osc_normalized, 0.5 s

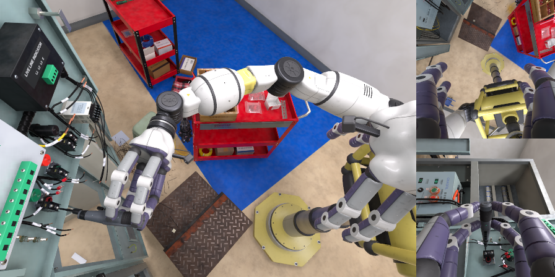R 943 202 1413, 9 99 7, -1 -7 100, 23, tips 29 -24 234, 29 25 234, -29 25 234, -29 -25 234. L 462 69 1502, 0 0 -100, -25 -97 0, 202, tips 29 117 235, 29 -117 235, -29 -117 235, -29 117 235. Camera 783 249 1960, -1 -46 -89, -99 -12 7

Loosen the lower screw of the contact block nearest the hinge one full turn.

[0.000, -0.016, 0.042, 0.553, 0.065, -0.011, 0.91, 0.000, 0.000, 0.000, 0.000, 0.000, 0.000, 0.000, 0.000, 0.000, 0.000, 0.000, 0.000, 0.000, -0.001, 0.000, 0.000, 0.000, 0.000, -1.00, 0.000, 0.000, 0.000, 0.000, 0.000, 0.000, 0.000, 0.000, 0.000, 0.000, 0.000, 0.000]
